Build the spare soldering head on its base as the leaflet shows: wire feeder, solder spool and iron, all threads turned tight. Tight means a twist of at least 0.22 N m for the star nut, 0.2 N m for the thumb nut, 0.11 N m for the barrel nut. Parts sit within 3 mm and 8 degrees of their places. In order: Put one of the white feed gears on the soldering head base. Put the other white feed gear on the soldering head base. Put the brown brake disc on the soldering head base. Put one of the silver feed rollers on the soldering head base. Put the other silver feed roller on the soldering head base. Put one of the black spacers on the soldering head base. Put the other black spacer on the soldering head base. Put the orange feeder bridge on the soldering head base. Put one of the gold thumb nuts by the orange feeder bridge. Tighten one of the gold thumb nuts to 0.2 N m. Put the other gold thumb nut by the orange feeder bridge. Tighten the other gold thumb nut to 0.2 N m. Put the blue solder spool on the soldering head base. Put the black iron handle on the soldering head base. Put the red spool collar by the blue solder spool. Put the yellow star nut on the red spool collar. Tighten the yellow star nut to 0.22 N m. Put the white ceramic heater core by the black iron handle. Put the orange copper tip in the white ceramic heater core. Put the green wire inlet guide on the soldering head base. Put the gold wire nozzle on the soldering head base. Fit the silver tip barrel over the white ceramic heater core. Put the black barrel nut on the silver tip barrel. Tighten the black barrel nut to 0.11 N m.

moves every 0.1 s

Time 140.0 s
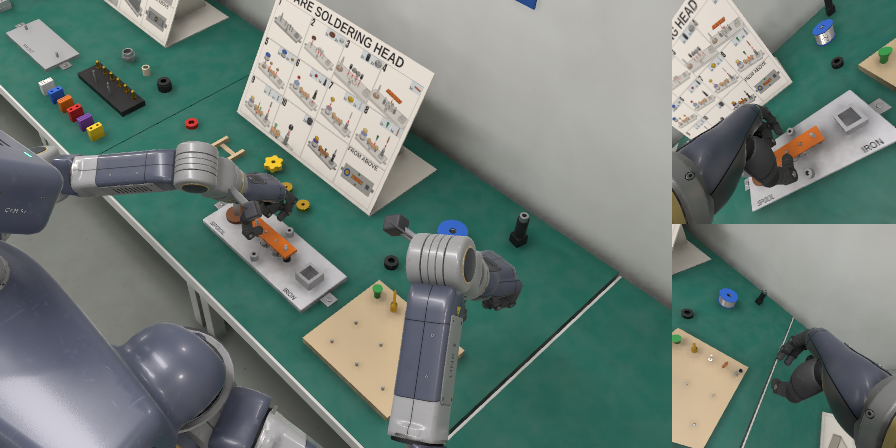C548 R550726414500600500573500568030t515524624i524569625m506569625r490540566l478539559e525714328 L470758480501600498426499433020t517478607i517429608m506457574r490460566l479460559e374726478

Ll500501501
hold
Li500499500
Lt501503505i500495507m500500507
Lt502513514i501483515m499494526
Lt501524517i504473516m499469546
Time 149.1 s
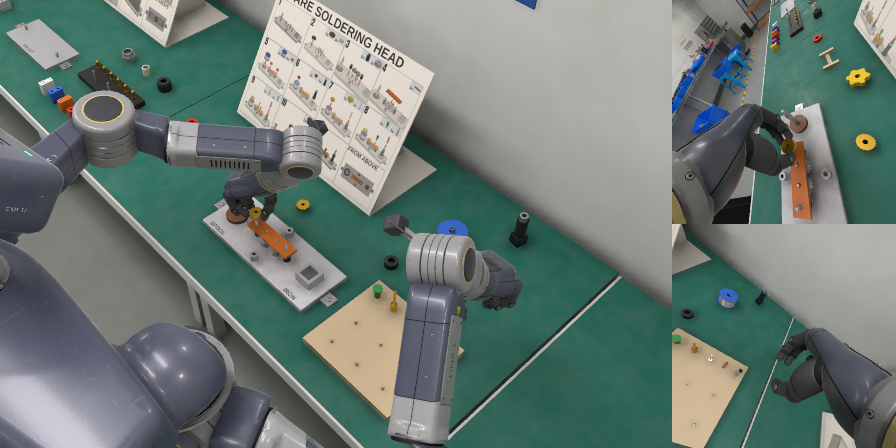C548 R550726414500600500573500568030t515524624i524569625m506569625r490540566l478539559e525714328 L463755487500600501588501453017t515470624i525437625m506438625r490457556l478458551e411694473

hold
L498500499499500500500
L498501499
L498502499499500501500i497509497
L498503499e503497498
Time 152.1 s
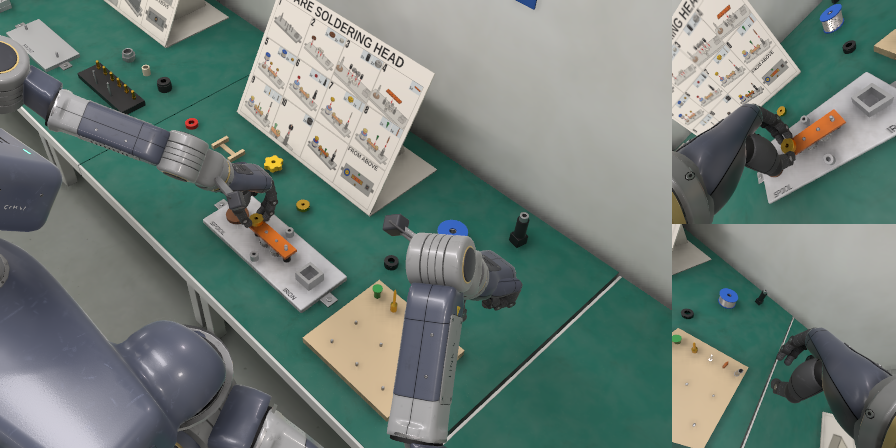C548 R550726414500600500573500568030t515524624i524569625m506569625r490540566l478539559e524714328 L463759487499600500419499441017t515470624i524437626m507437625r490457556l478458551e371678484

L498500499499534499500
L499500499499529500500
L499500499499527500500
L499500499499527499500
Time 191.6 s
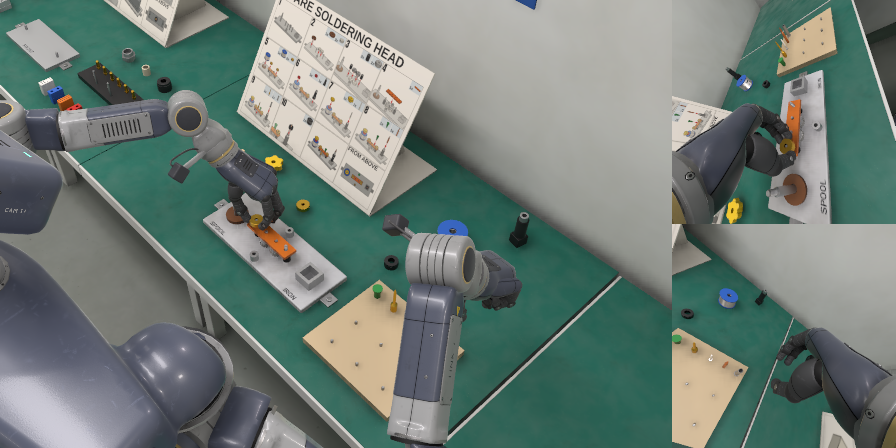C548 R550726414500600500573500568030t515524624i524569625m506569625r490540566l478539559e525714328 L463760487500600500406499534017t516470624i524438625m505437625r490460563l479461557e363708484

L499499500500516500500e512502500
L499499500500516500500r500500497l500500498
L499499500500516500500t499479492r500500497l500500498
L499499499500516500500t497476491i498512496m500511495l500500498
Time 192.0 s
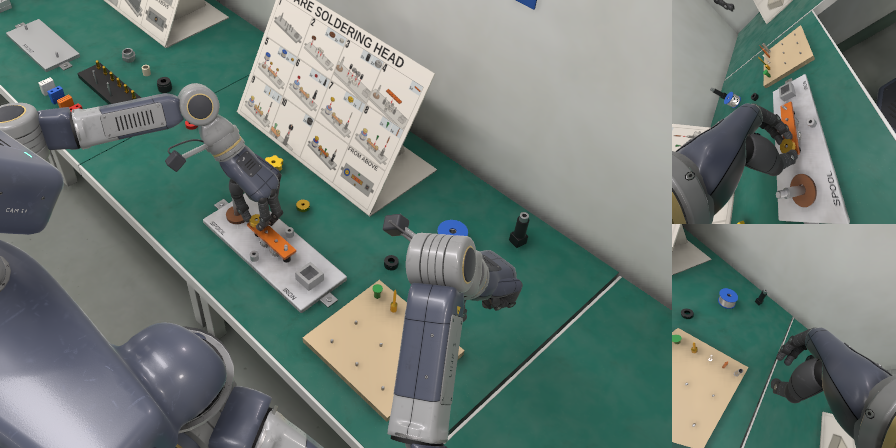C548 R550726414500600500573500568030t515524624i524569625m506569625r490540566l478539559e525715328 L463760487500600500417500556016t520470624i524438625m505438625r491460559l479461554e369709484

L499499499500516500500t496473489i498514495m500513494r499499498l500499498
L499499499500516500500t496470487i498516494m501514493l500499498e518496500
L499499499500516500500r499499498
L499499499500516500500t495470487r500499499l500499499
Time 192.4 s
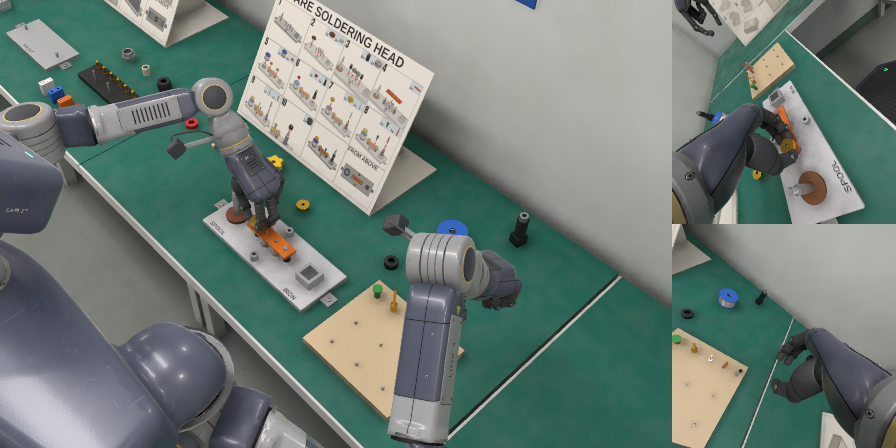C548 R550726414500600500573500568030t515524624i524569625m506569625r490540566l478539559e525715328 L463760487500600500433500574015t520469624i525438625m506439625r490459557l479459552e376708484

L498499498500516500500i497515494m500513494r500499499l500499499
L498499498500515500500
L498499498500510500500
Lt493470487m499512494r500498499
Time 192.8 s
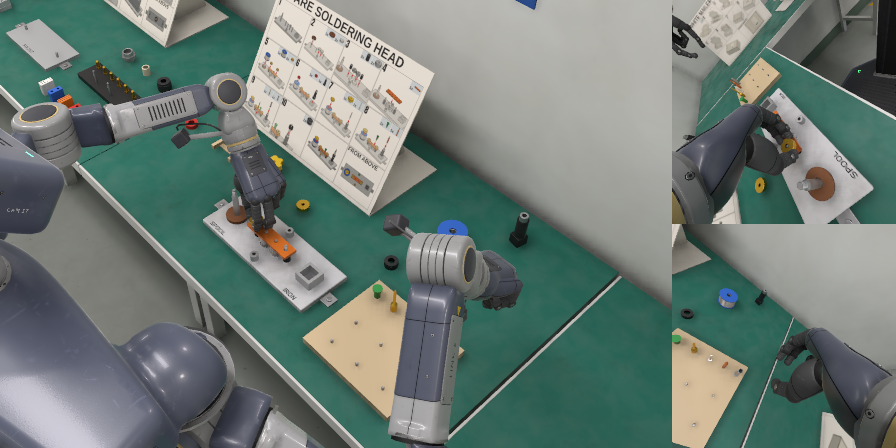C548 R550726414500600500573500568030t515524624i524569625m506569625r490540566l478539559e525715328 L463760487500600500449500586016t521469624i524438625m506439624r490458556l478458551e382708483

hold
hold
L498499499500505500500t492470486
L499499499500510500500
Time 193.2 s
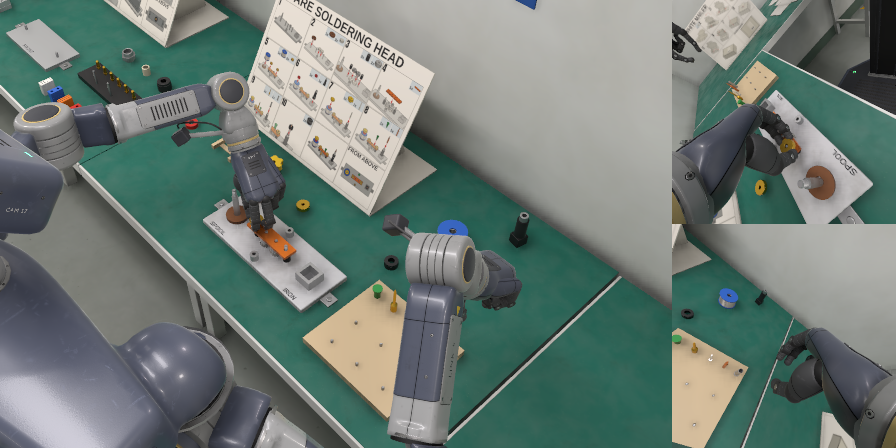C548 R550726414500600500573500568030t515524624i524569625m506569625r490540566l478539559e525715328 L463760487500600500454500589015t520469624i525439625m505439624r490457556l478458551e383708483

L499499499500511500500
L499499498500511500500t491471487m501513494
L499499498500507500500
Lt490471487
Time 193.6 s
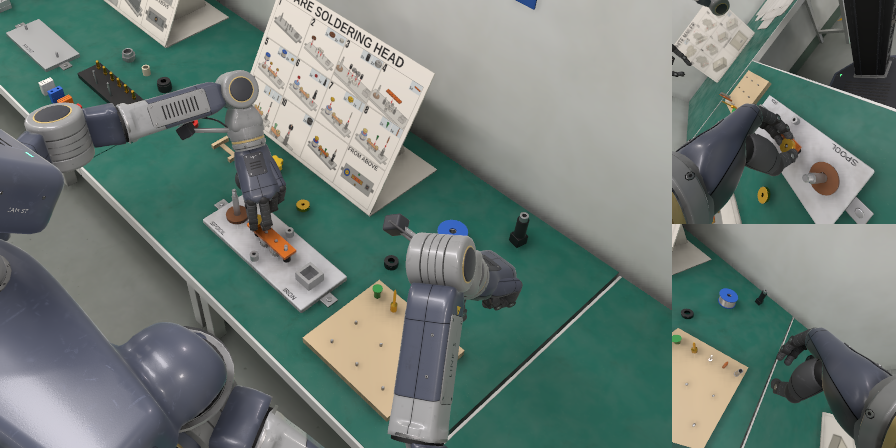C548 R550726414500600500573500568030t515524624i524569625m506569625r490540566l478539559e525715328 L463760487500600500464500593015t520469624i525439625m505438625r490457556l478458551e387707482

hold
hold
L501499500501505500500t491471487i498511496m500516493
L501499500501510500500
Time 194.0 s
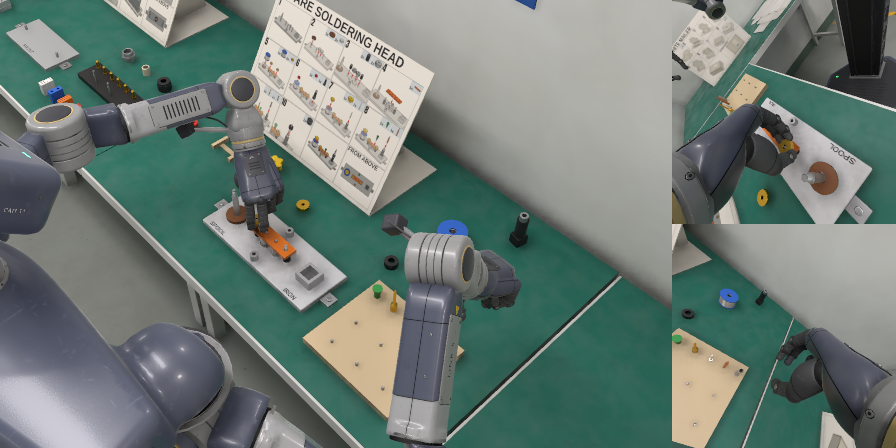C548 R549726414500600500573500568030t515524624i524569625m506569625r490540566l478539559e525715328 L462760487500600500470500595014t518468624i524441624m506437625r490457556l478458551e388707482

L501499500500512500500e517493495
L501499499500511500500
L502499499t490472487i497510496
L502499499501502499500
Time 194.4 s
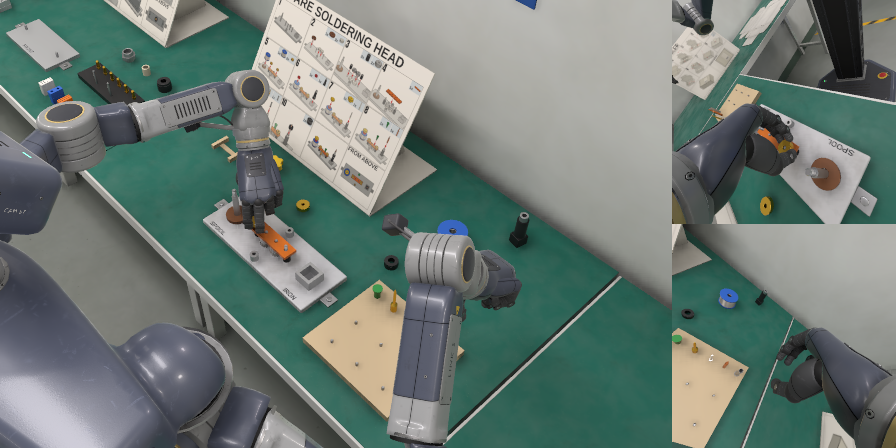C548 R549726414500600500573500568030t515524624i524569625m506569625r490540566l478539559e525715329 L462760487499600500481500598013t518468623i524442624m507436625r490457556l478458551e393705480

L502499500501501499500
Lt490472487i499507497m499517492
hold
L505499500501501499500
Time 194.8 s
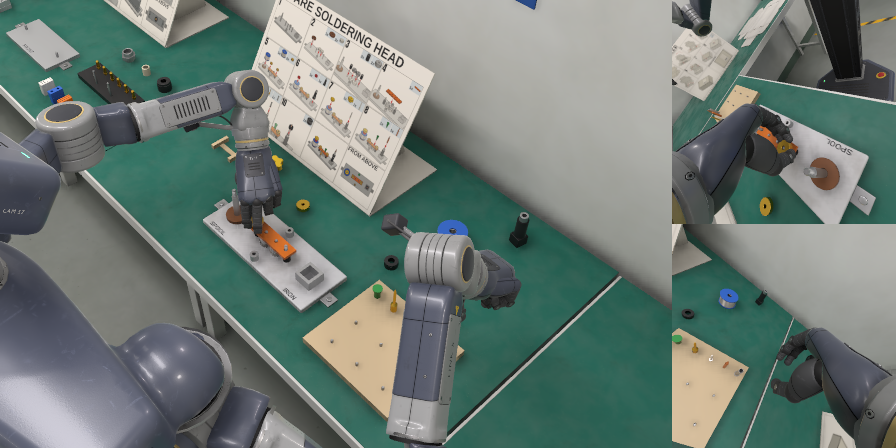C548 R549726414500600500573500568030t515524624i524569625m506569625r490540566l478539559e525715329 L461760487499600500482500598012t517467623i523444623m508436626r490457556l478458551e393705481

L504499500501505499500
L504499499500509499500i499505498
L505499499500511499500
L505499499501510499500
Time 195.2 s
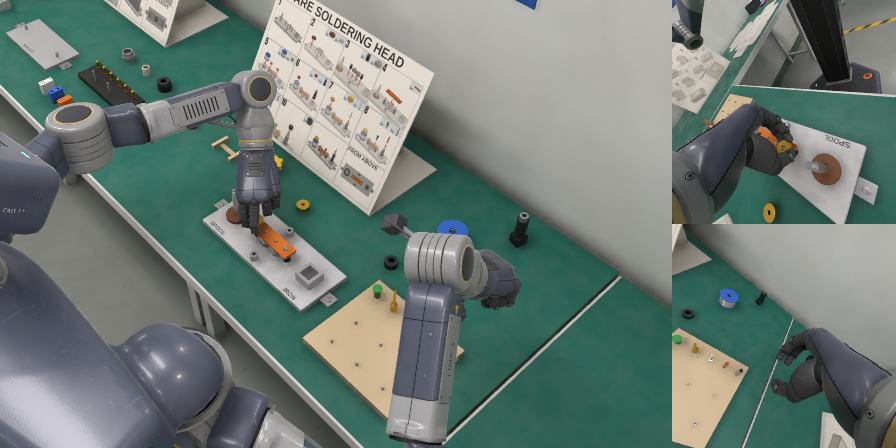C548 R549726414500600500573500568030t515524624i524569625m506569625r490540566l478539559e525715329 L461760487499600499495501600011t518466623i524444623m508436626r490457556l478458551e398705479

L505499499501506499500t489474488m497519491
hold
L505498498501501499500
Li499504499m500520490
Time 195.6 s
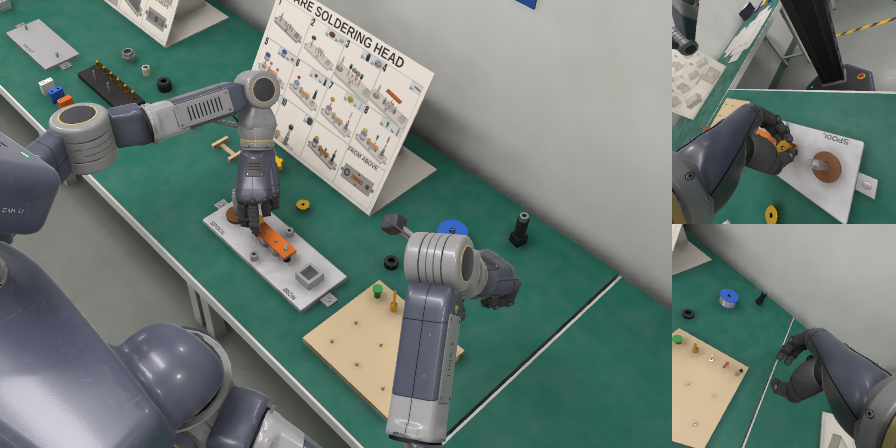C548 R549726414500600500573500568030t515524624i524569625m506569625r490540566l478539559e525715329 L461760487499600500499500600011t518466623i524444623m505436626r490457556l478458551e399704478

hold
L500499499500500500500
hold
Lt490476489i498507497m497517492
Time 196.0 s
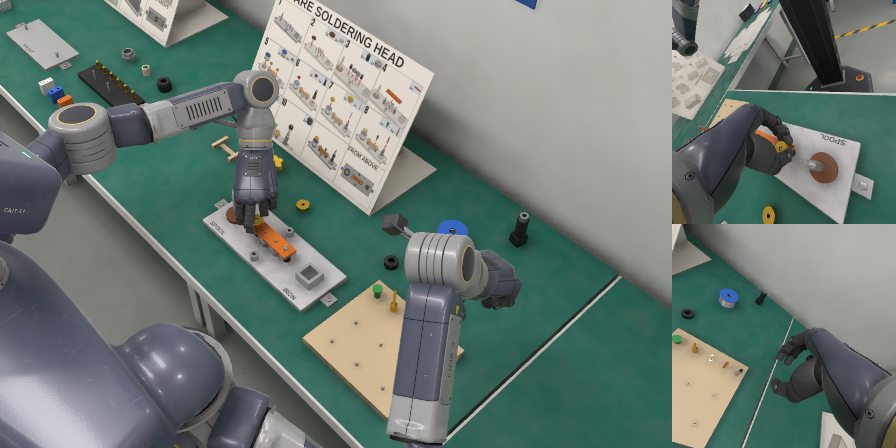C548 R549726414500600500573500568030t515524624i524569625m506569625r490540566l478539559e525715328 L460760487498600499499501600007t514464622i523447622m510436625r490457556l478458551e399704479

Lt493478490
Lt497482492i499503498m497515493
Lt497492497i501499500m499507497
Lt500501500i501496502m501500500
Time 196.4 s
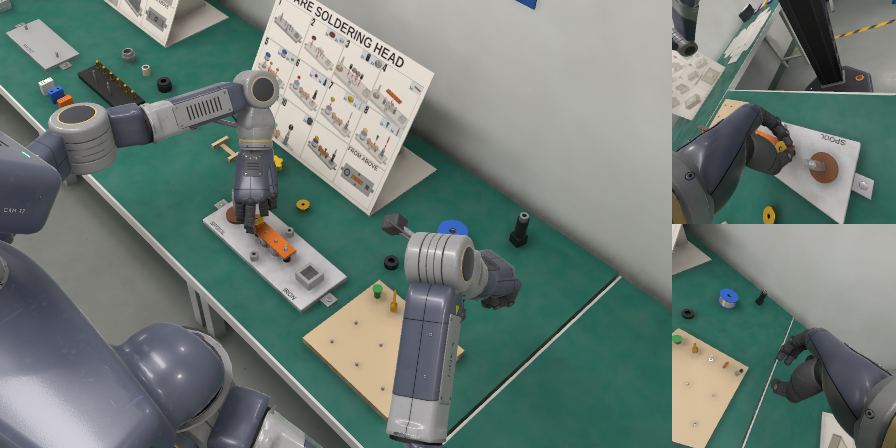C548 R549726414500600500573500568030t515524624i524569625m506569625r490540566l478539559e525715328 L460760487499600499499501600007t515465623i522450620m509435625r490457556l478458551e399704479

Lt499502500i501495502m501499500
Lt498503500i501494502m500498500
Lt498503500i500494501m500496500
Lt498508500i501487502m499493499r500502504l500501503
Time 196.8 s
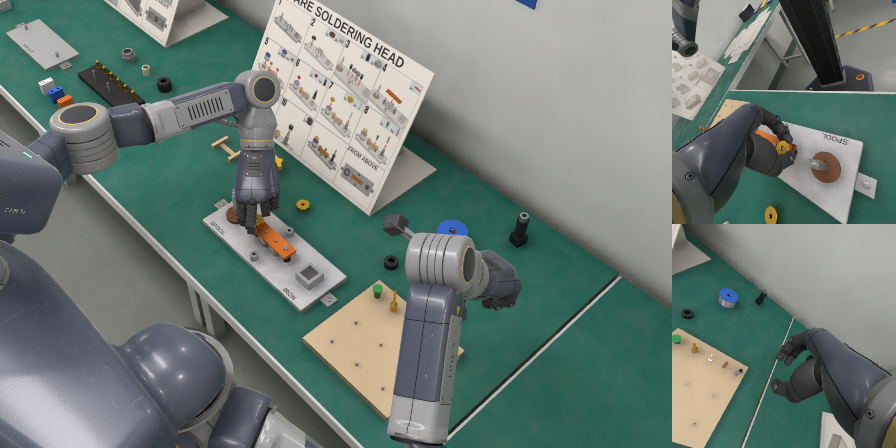C548 R550726414500600500573500568030t515524624i524569625m506569625r490540566l478539559e525715328 L461760487499600499500501600017t516470623i523443623m510432626r490457556l478458551e399704478

Lt498510501i501483503m498495500
Lt498509501i501484502m497498500r500502507l501502506
Lt500504501i500493501r500500504
L498500500t500500501i500500501r500500504l500500503
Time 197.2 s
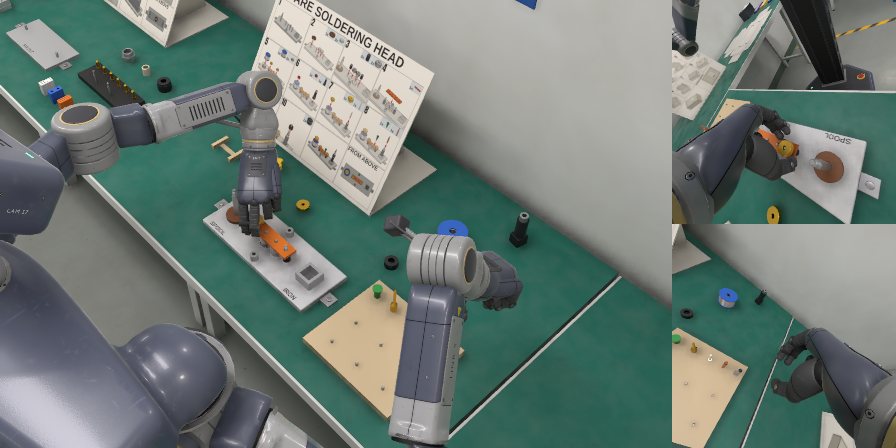C548 R550726414500600500574500568030t515524624i524569625m506569625r490540566l478539559e525715328 L462760487499600499499501600036t514479624i524427625m507428625r490459563l479461557e399704478

L500500500i500502500m499501500r500500502l500500502
L503499499501499499500t501499500r500500502l500500502
L503496498r500500502
L500492499
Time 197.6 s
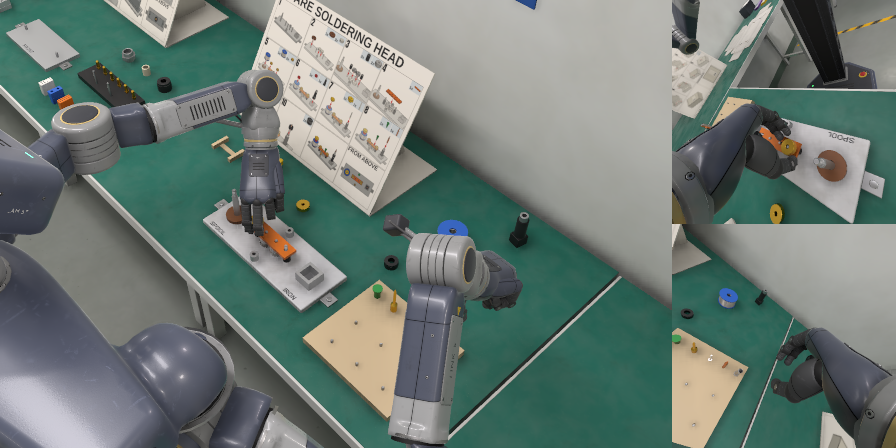C548 R550726414500600500573500568030t515524624i524569625m506569625r490540566l478539559e525715328 L463759487500600500498500600033t515477624i524429625m506429625r490459565l478461559e400704478

L498491500r500501501
L498492500500499500500r500501501
L499495499500494500500l500500501
L499498499500487500500
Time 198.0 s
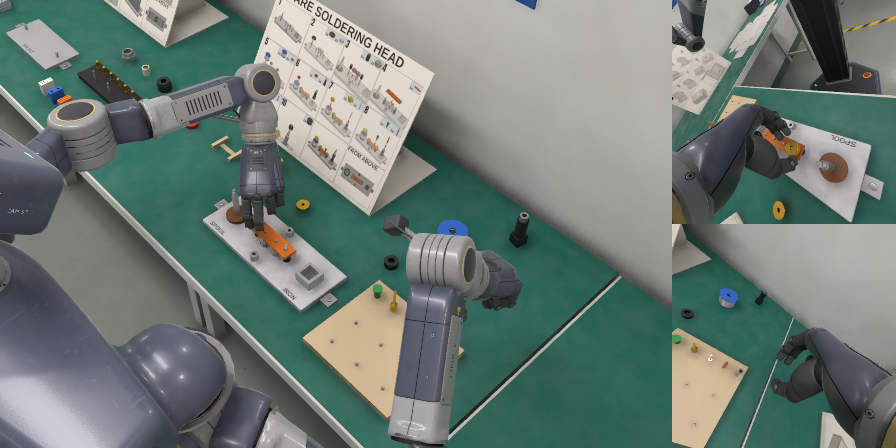C548 R550726414500600500573500568030t515524624i524569625m506569625r490540566l478539559e525715328 L463756487500600500492500600033t515477624i524429625m506429625r490460566l478461559e398703479

L498500500500480500500
L498500500500474500500e469507509
L498499499500471499500
L498499499500470499500
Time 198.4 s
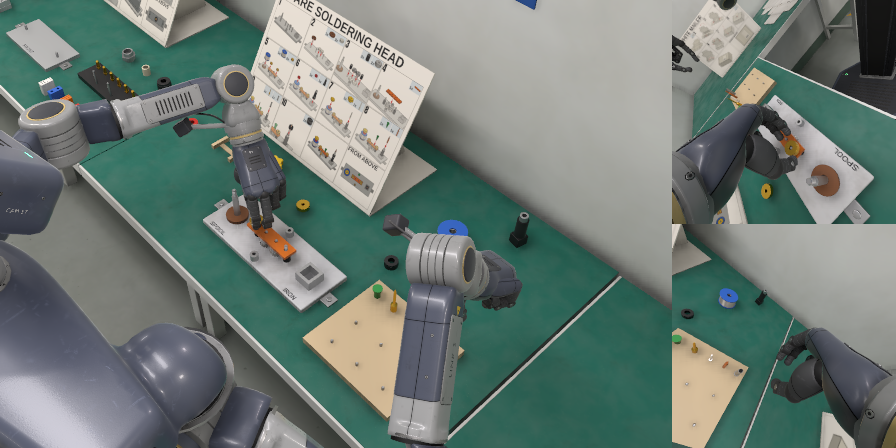C548 R550726414500600500573500568030t515524624i524569625m506569625r490540566l478539559e525715328 L463756487500600501453499588033t515477624i524429625m506429625r490460566l478461560e385706483

L498499499500470500500e467505505
L499499500500470500500
L499499500499470499500
L499500499499470499500e472500501
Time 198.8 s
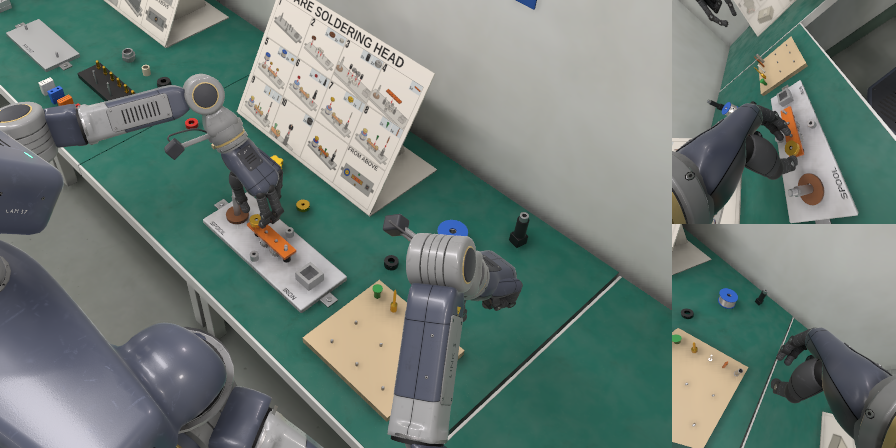C548 R550726414500600500573500568030t515524624i524569625m506569625r490540566l478539559e525715328 L463756487500600500418500558033t515477624i524429625m506429625r490460566l478461560e371708484

L499500499500470500500
L498499500500470500500
L498499500500470500500
L499499499500470500500e486486501
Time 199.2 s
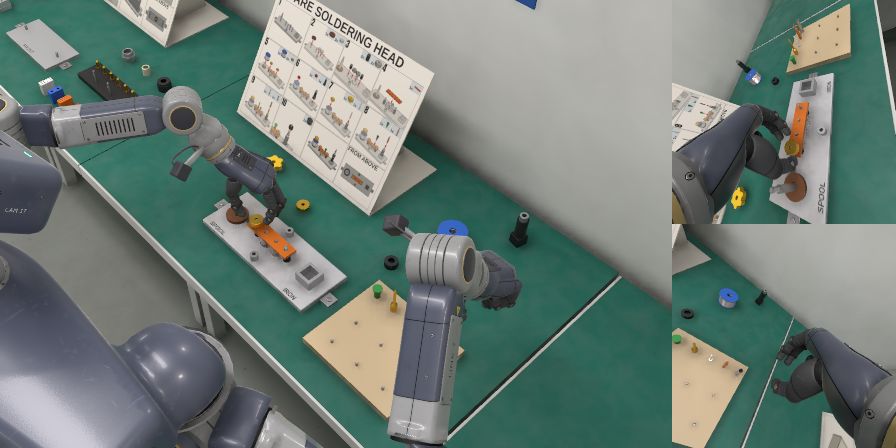C548 R550726414500600500573500568030t515524624i524569625m506569625r490540566l478539559e525715328 L463756487499600500401499515033t515477624i524429625m506429625r490460566l478461560e361706484

L499499499500470500500
L499500499500470500500
L499500500500470500500e501481502
L499499500500471499500
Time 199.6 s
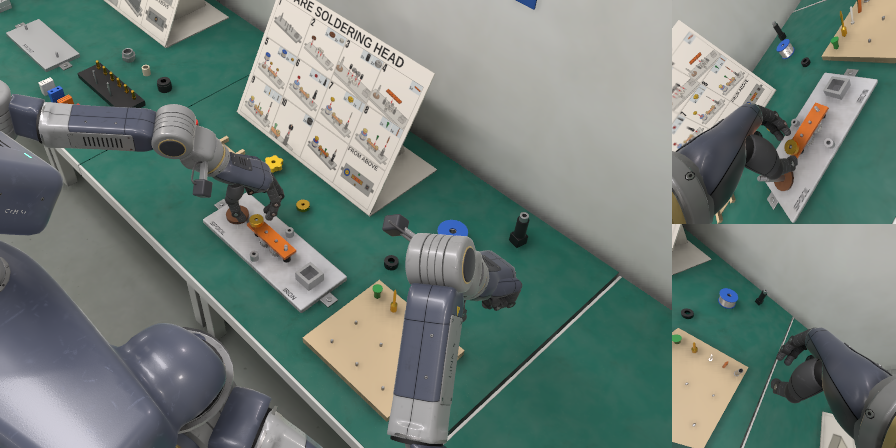C548 R550726414500600500573500568030t515524624i524569625m506569625r490540566l478539559e525715328 L463757487499600500405499470033t515477624i524429625m506429625r490460566l478461560e359697485

L500499499500476499500
L500499499500483500500
L499499499500490500500
hold
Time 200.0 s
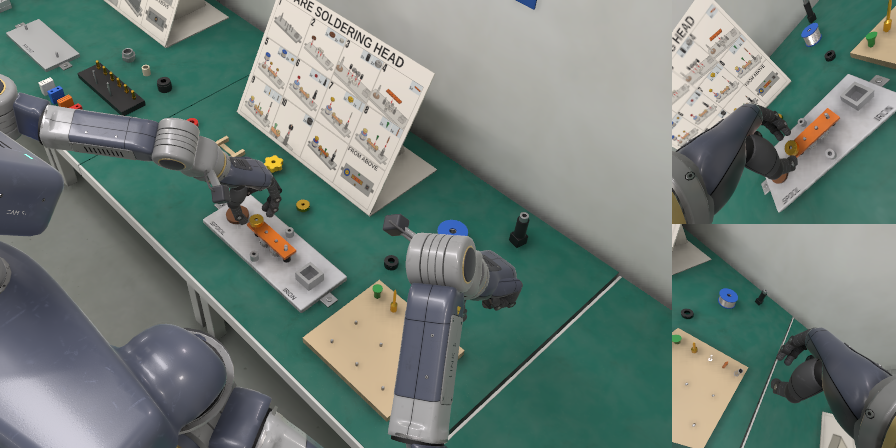C548 R550726414500600500573500568030t515524624i524569625m506569625r490540566l478539559e525715329 L463756487500600500414500449033t515477624i524429625m506429625r490460566l478461560e362696485

L499500500
L499500500
hold
L499502500
L499506500
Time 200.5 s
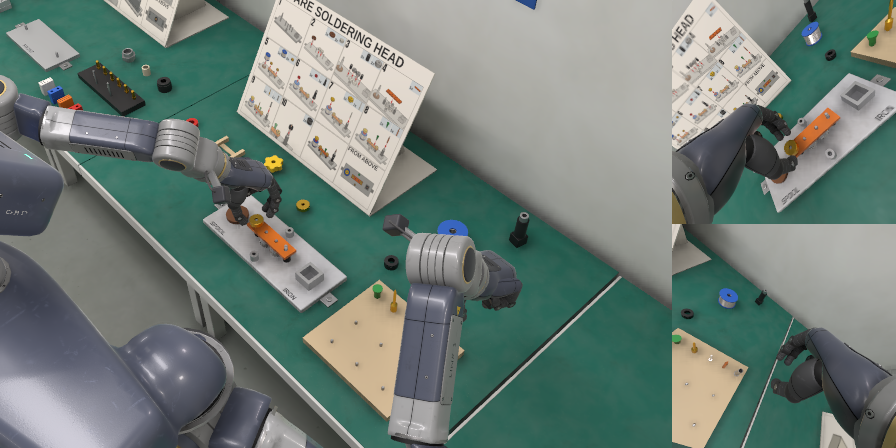C548 R550726414500600500573500568030t515524624i524569625m506569625r490540566l478539559e525715329 L463757487500600500414500449033t515477624i524429625m506429625r490460566l478461560e362696485

L499507500
L499507500
hold
L498501499
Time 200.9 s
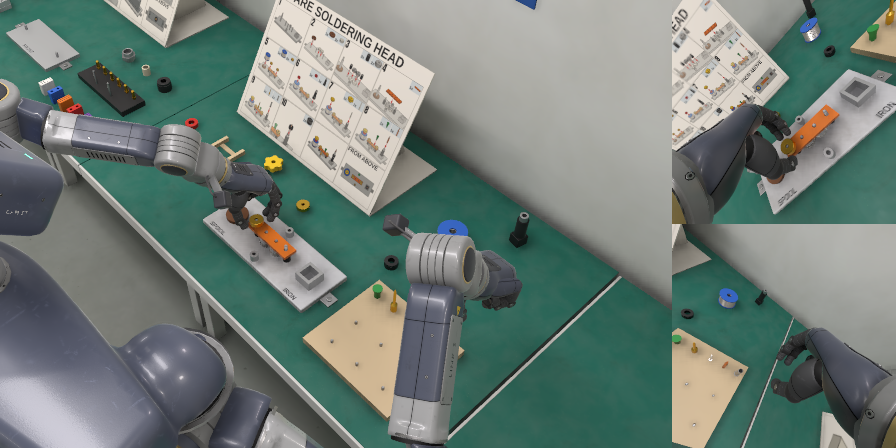C548 R550726414500600500573500568030t515524624i524569625m506569625r490540566l478539559e525715329 L463760487500600500414500449033t515477624i524429625m506429625r490460566l478461560e362698485

hold
hold
Lt500498500i500501500m500503500
L499499500500499500500t500495500i500504500m500505500
Lm500505500
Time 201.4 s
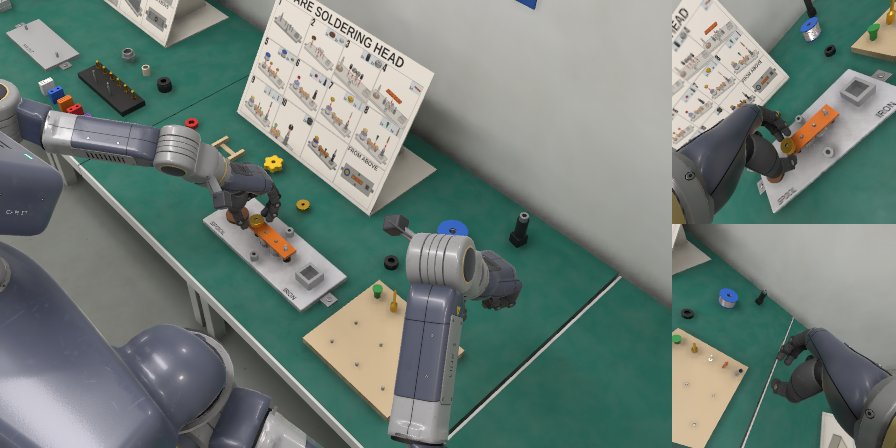C548 R550726414500600500573500568030t515524624i524569625m506569625r490540566l478539559e525715329 L463760487500600500414500449027t515475624i524431625m506433625r490460566l478461560e362698485

L500500500500500500500t500496500i500504500m500505500
Lt500496500i500504500m500505500
L499499499t500499500i500504500m500505500
Lt500501500i500504500m500501500
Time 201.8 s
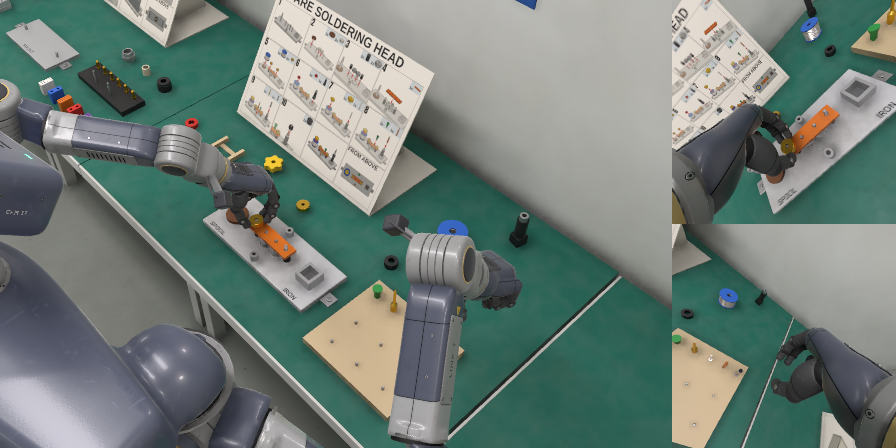C548 R550726414500600500573500568030t515524624i524569625m506569625r490540566l478539559e525715329 L463760487500600500414500449021t515473625i524436625m506436626r490460566l478461560e362698485

Li500504500
Lt500493498i499502499m500505498
L498500499500501500500t501480494i498507497m500511495r500500498l501500498
L498500499500507500500t502474491i498510496m499514494r500500497e497496500
L499499499500514500500t502477492i499511496l501500497
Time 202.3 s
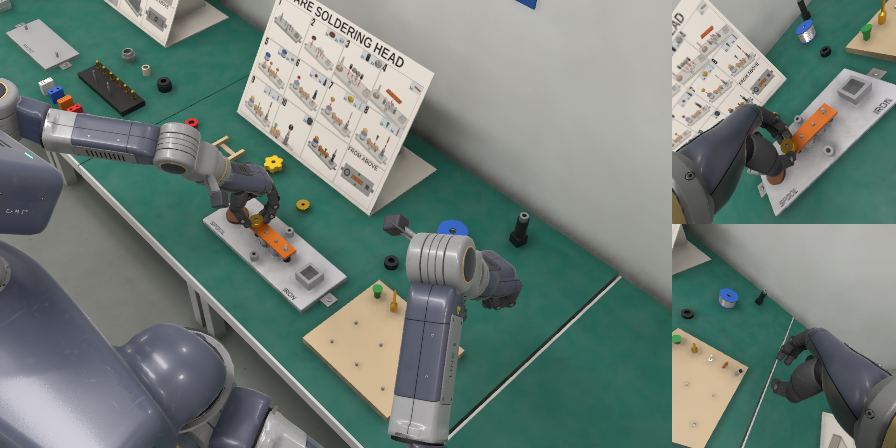C548 R550726414500600500573500568030t515524624i524569625m506569625r490540566l478539559e525715328 L463760487499600500410499455018t516470624i523437625m506438625r490460564l479461558e362697485

L499499499500517500500t501475491i499513496m499514494r500500497l501500497
L499499499500518500500t501472489i498515495m500514493r500500497
L500499499500517499500t500469487i497516494m500515492r500500497l500500498
L500499499500517499500t500472489i497514495m500514494r500500497l500500498
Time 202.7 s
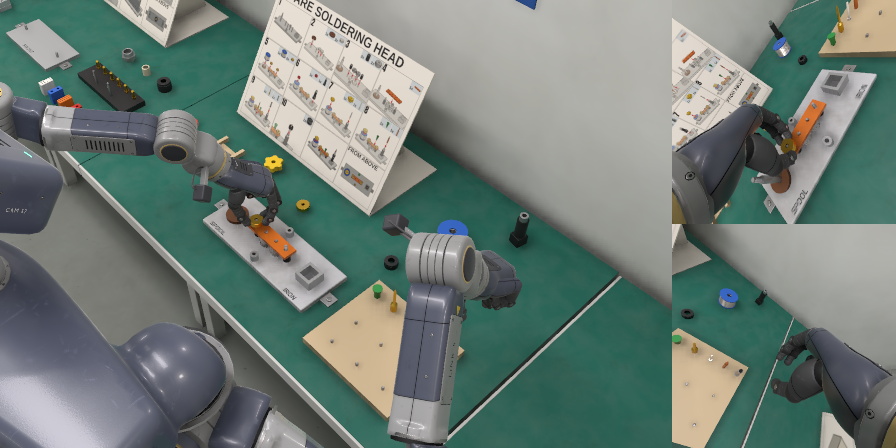C548 R550726414500600500573500568030t515524624i524569625m506569625r490540566l478539559e525715328 L463760487500600500402500480016t518470624i524438625m505439625r490460561l479460555e359698485

L499498499500517500500t498478493i498510497m500510496l500500498
L499499499500517500500t498475491i498512496m500511495r500499497l500499498e503506500
L499499498500518500500t497473489i498515495m500513494l500499498
L499499498500518500500t497469487i498517494m500514493l500499498
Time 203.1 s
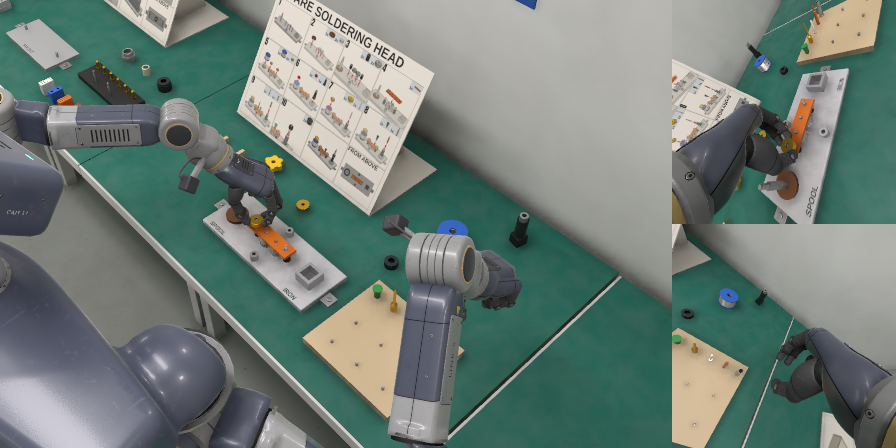C548 R550726414500600500573500568030t515524624i524569625m506569625r490540566l478539559e525715329 L463760487500600500400499507015t520469624i523437625m504440625r491459558l479459553e360701485

L499499498500517500500t495470487r499499498
L499499498500516500500m501513494l500499499
L499499498500511500500t492471487r499499499l500499499
hold
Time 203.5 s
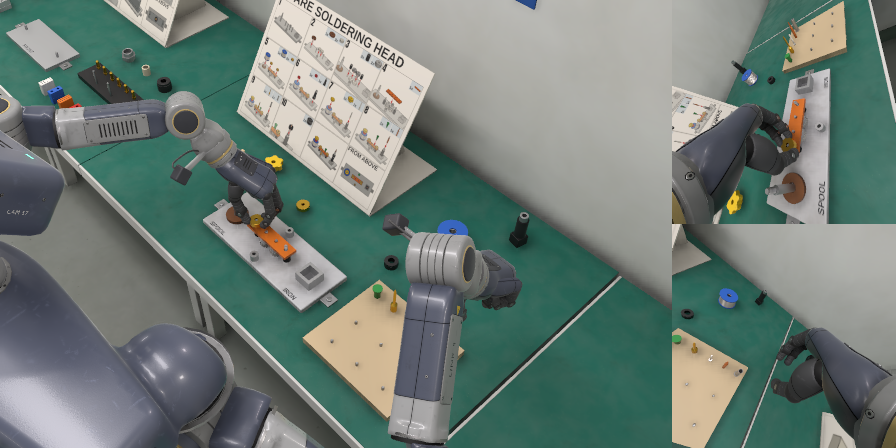C548 R550726414500600500573500568030t515524624i524569625m506569625r490540566l478539559e525715329 L463760487500600500403500525014t522468624i524437625m504441625r490459556l478458551e362706484

L499499498500501500500t490471487r500498499
R499499499
L499499498500501500500t489471487
L499499498500505500500
L499499498500510500500t488471487e508501500
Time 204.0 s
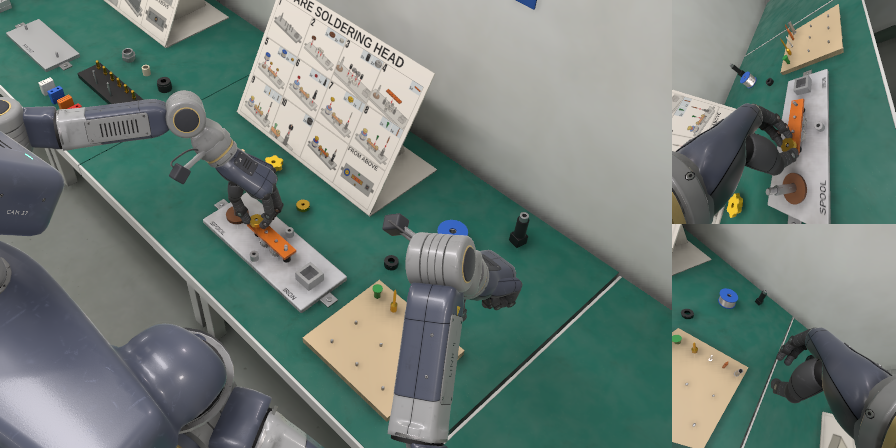C548 R550726414500600500573500568030t515524624i524569625m506569625r490540566l478539559e525715329 L463760487500600500404500529014t522468624i524437625m504441625r490457556l478458551e362706484

L499499498500512500500
L499499498500511500500t486471487
L499499498500508500500
hold
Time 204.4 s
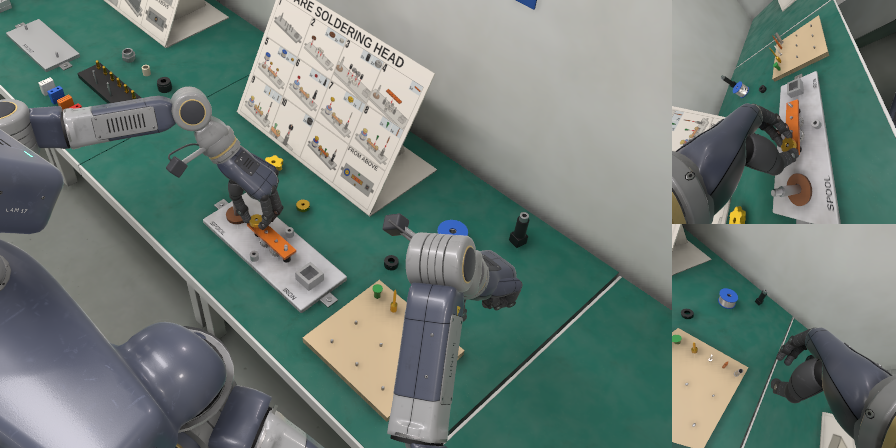C548 R550726414500600500573500568030t515524624i524569625m506569625r490540566l478539559e525715328 L463760487501600500409501541014t522468624i524437625m504441625r490457556l478458551e364707484

hold
Lt491477491i498513496m501510495
Lt495492498i499504499m501503499
Lt500501500i500499500m500499500
Lt500502500i500498500m500498500
Lt499503500i500497500m500497500
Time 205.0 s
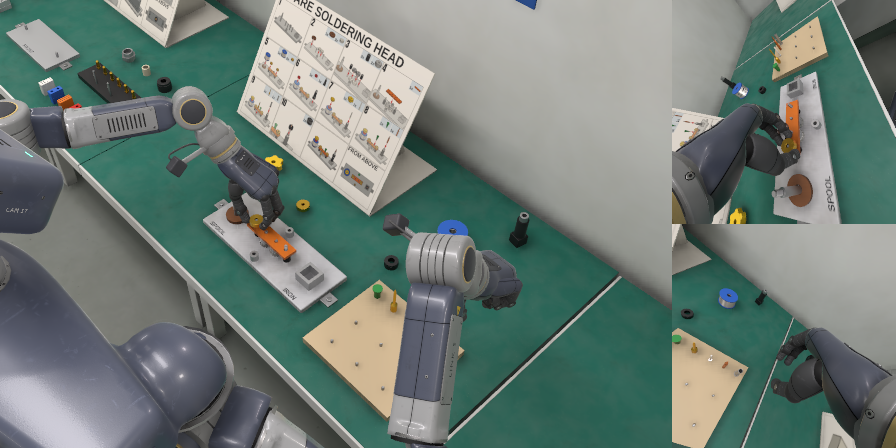C548 R550726414500600500573500568030t515524624i524569625m506569625r490540566l478539559e525715328 L463760487501600500409501541019t523471624i524435625m504438625r490457556l478458551e365707484

Lt499503500i500496500m500496500
Lt495507500i500495500m501491500r500502504l500502504
L499500500t494505500m502491500r500501504l500501503
Lm502494500r500502507l501502506
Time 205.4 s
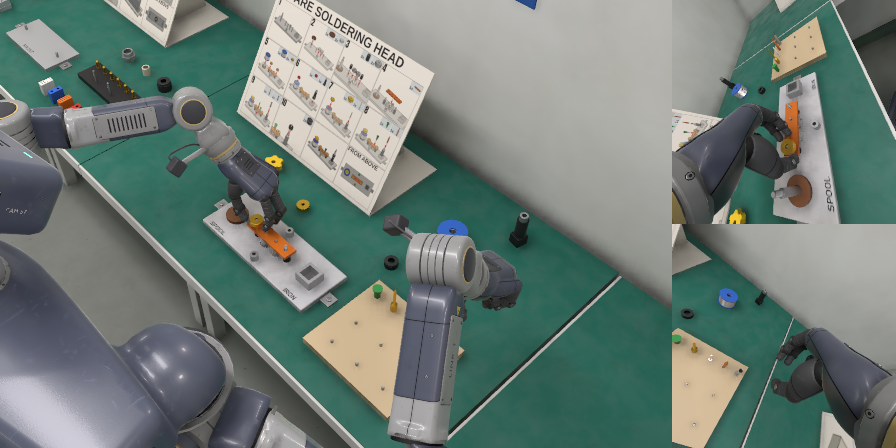C548 R550726414500600500573500568030t515524624i524569625m506569625r490540566l478539559e525715328 L463760487500600500409500542031t518477624i524431625m505430625r490458559l478460554e365707484

Lt497501500r500500504l500500503
Lt498500500i499498500r500500504l500500503
Lr500500502l500500502
L499498500500499500500r500500502
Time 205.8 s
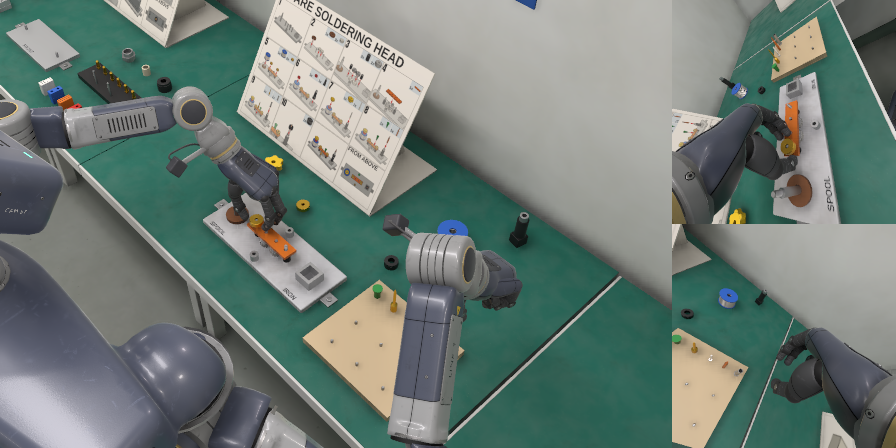C548 R550726414500600500573500568030t515524624i524569625m506569625r490540566l478539559e525715328 L463760487500600500409500541032t515477624i523430625m506429625r490459564l478460558e365707484

L499490500r500500502
L500482501501498500500r500500502l501500501
L506484505501490500500r500501501
L511491510500482500500r500501501e504487502
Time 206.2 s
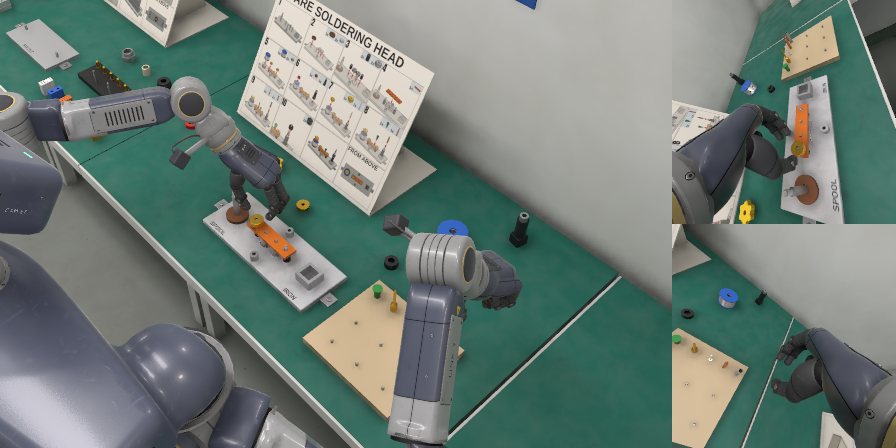C548 R550726414500600500573500568030t515524624i524569625m506569625r490540566l478539559e525715328 L465754489500600500405500531033t515477624i523429625m506429625r490459566l479460559e365704485

L514499514500477500500l500501501e507486502
L516503516500474500500
L517506516500473500500
L517508516500472500500
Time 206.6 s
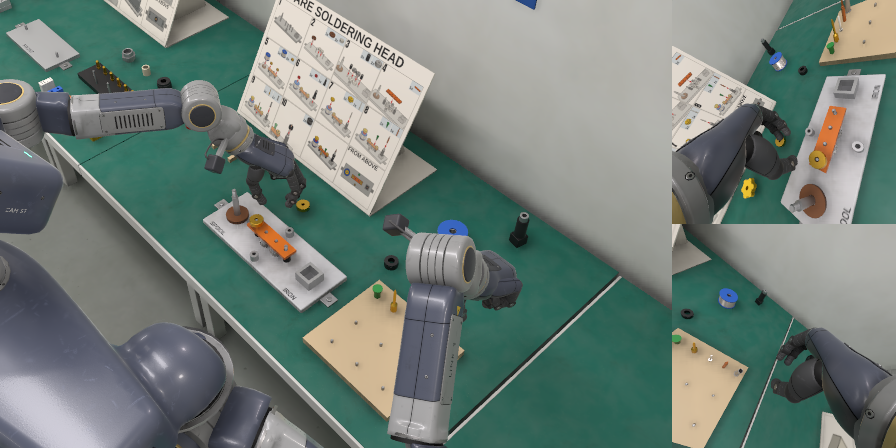C548 R550726414500600500573500568030t515524624i524569625m506569625r490540566l478539559e525714328 L472756496499600499400499491033t515477624i523429625m506429625r490460566l479461560e369699485

L516508515501472500500e520485500
Re501500502 L516508515501473499500e522486499
L516509516501474499500
L515510514500475500500
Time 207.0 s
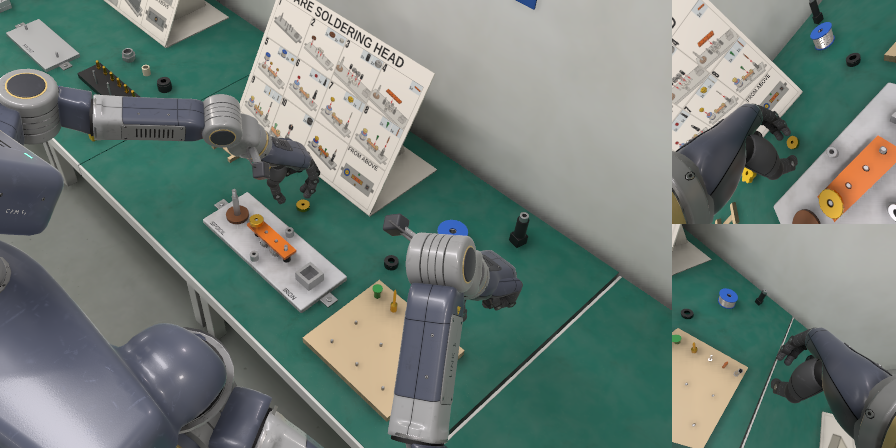C548 R550726414500600500573500568030t515524624i524569625m506569625r490540566l478539559e525715329 L480760503500600500412499452033t515477624i523429625m506429625r490460566l479461560e378694485

L511511511500481500500
L507511507501487499500
L502507503501493500500
hold
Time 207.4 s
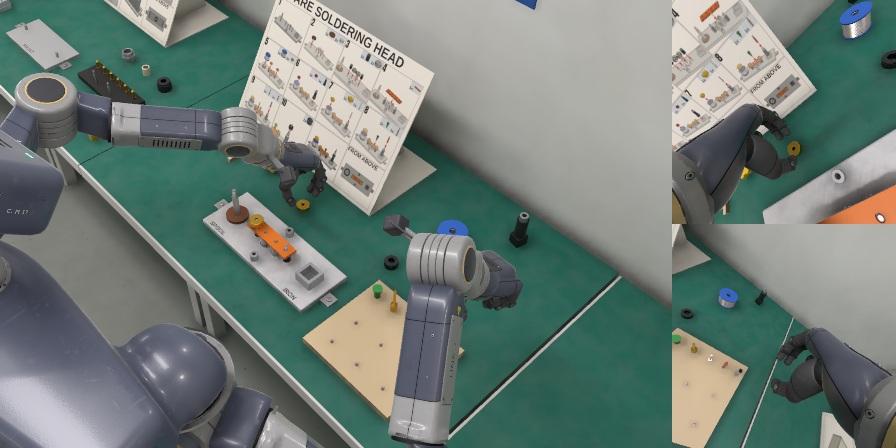C548 R550726414500600500573500568030t515524624i524569625m506569625r490540566l478539559e525715328 L483764506499600500421499438033t515477624i523429625m506429625r490460566l479461560e385695484

hold
L498505500
L499511500500500499500e501503499
L499513500e502504499
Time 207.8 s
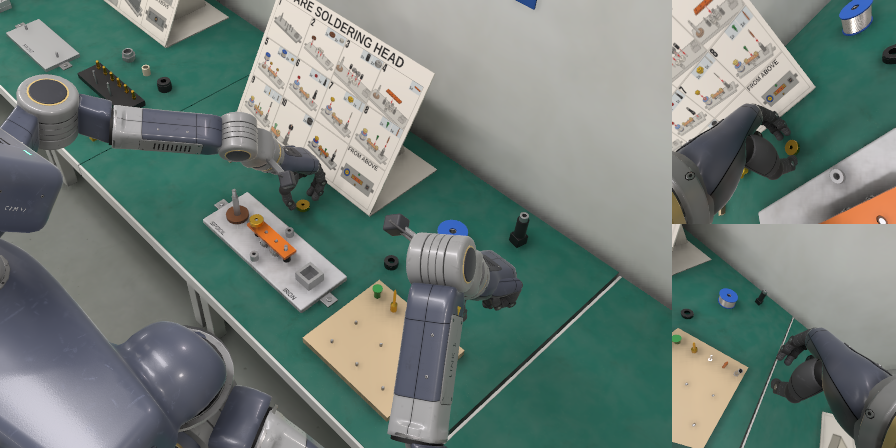C548 R550726414500600500573500568030t515524624i524569625m506569625r490540566l478539559e524714328 L483767506500600500421500438033t515477624i523429625m506429625r490460566l479461560e386695484

L498511500e502506499
L498507499e502506500
Le502503500
L499499499
